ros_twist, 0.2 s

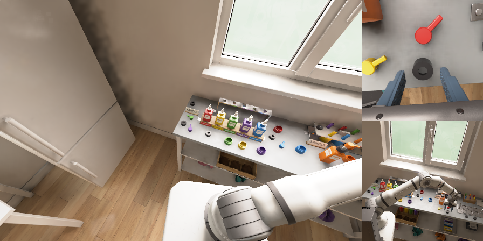R 288 -627 41, 0 0 -100, -26 -97 0, 53. Base. Camera -2 159 750, 61 7 -79, 12 -99 0

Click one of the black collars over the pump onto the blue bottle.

twist: {linear: {x: -0.001, y: 0.000, z: -0.059}, angular: {x: 0.00, y: 0.00, z: 0.00}}
gripper: {position: 0.047}
cmd_vel: {linear: {x: 0.000, y: 0.000}, angular: {z: 0.00}}
